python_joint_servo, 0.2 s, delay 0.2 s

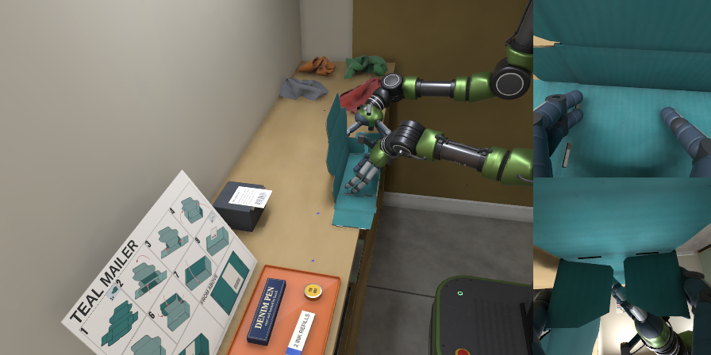R joints 11 2 82 65 -60 165, 518 -102 899, -5 84 -54, -100 -6 0, 126, tips 0 -84 138, 12 64 149, -12 76 144. L joints -21 -7 98 30 -49 85, 534 39 882, 63 6 -78, 1 -100 -7, 89, tips 0 53 145, 12 -52 147, -12 -52 147. Torso joints 725. Base. Camera 388 1133 1674, 30 -76 -58, -95 -30 -10
right.servo_j([0.188, 0.032, 1.435, 1.131, -1.041, 2.884])
right.gripper.move(0.126)
right.move_thumb(0.000, -0.084, 0.138)
right.move_index(0.012, 0.064, 0.149)
right.move_middle(-0.012, 0.076, 0.144)
left.servo_j([-0.375, -0.115, 1.708, 0.527, -0.858, 1.482])
left.gripper.move(0.089)
left.move_thumb(0.000, 0.053, 0.145)
left.move_index(0.012, -0.052, 0.147)
left.move_middle(-0.012, -0.052, 0.147)
torso.move(0.725)
base.move(0.000, 0.000, 0.000)

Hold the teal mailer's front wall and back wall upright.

right.servo_j([0.185, 0.033, 1.430, 1.132, -1.038, 2.882])
right.gripper.move(0.090)
right.move_thumb(0.000, -0.061, 0.150)
right.move_index(0.012, 0.035, 0.147)
right.move_middle(-0.012, 0.054, 0.151)
left.servo_j([-0.378, -0.110, 1.690, 0.521, -0.860, 1.483])
left.gripper.move(0.088)
left.move_thumb(0.000, 0.055, 0.146)
left.move_index(0.012, -0.053, 0.147)
left.move_middle(-0.012, -0.047, 0.147)
